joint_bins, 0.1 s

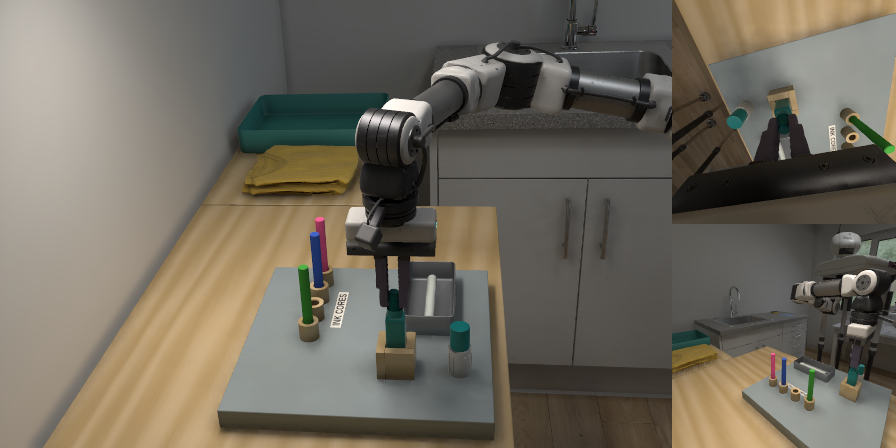R joints -10 102 -89 77 -78 94 -19, 632 454 151, 0 0 -100, 96 29 0, 15. Torso joints 638. Base. Camera 282 1298 727, 40 -79 -45, -90 -42 -6

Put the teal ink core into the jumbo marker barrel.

128 128 128 128 128 128 128 105 128 128 128 128
